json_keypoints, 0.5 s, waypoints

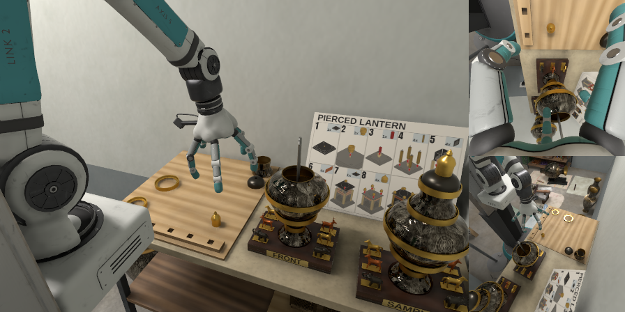R 424 -136 246, 8 -13 -99, 59 -80 15, 135, tips 0 -76 147, 112 -36 129, 44 61 147, -44 61 147, -113 -36 129. Base. Camera -187 -435 641, 80 36 -48, 38 -92 -5
{"arm": {"points": [414.4, -121.0, 364.3, 379.0, -74.9, 233.8, 469.8, -198.1, 257.6], "thumb": [0.0, -75.7, 147.0], "index": [112.3, -36.3, 129.2], "middle": [44.4, 60.9, 147.0], "ring": [-44.3, 61.0, 147.0], "little": [-112.7, -36.5, 129.1]}, "base": [0.0, 0.0, 0.000]}

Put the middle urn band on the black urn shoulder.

{"arm": {"points": [482.8, -10.2, 301.5, 449.1, 35.0, 177.1, 525.9, -69.9, 186.4], "thumb": [0.0, -63.4, 147.0], "index": [112.4, -36.2, 129.1], "middle": [35.6, 49.1, 147.0], "ring": [-36.4, 49.5, 147.0], "little": [-113.3, -36.7, 128.5]}, "base": [-0.2, 0.2, 0.000]}
